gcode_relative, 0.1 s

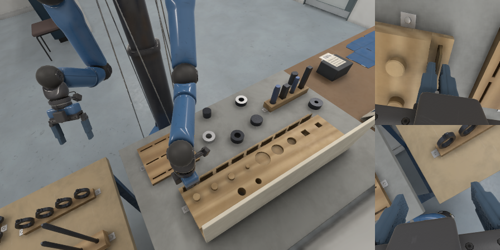R 416 -261 205, 50 0 -87, 0 -100 0, 94. L 609 117 61, 0 0 -100, -94 -34 0, 8. Base. Camera 886 148 760, -62 0 -79, 15 98 -11

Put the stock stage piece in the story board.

T2 G91 G1 X-7.2 Y12.2 Z13.8 A-0.8 B-1.3 C2.0 S9.0
